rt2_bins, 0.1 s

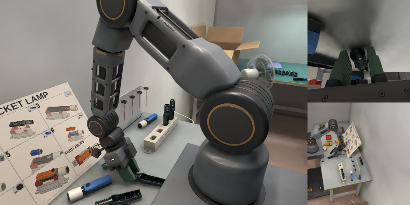R 338 -47 25, -44 -4 -90, 20 -98 -5, 30. Base. Camera 47 375 490, 41 -82 -40, -90 -44 0

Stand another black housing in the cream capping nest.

0 128 128 128 128 128 128 200 128 128 128
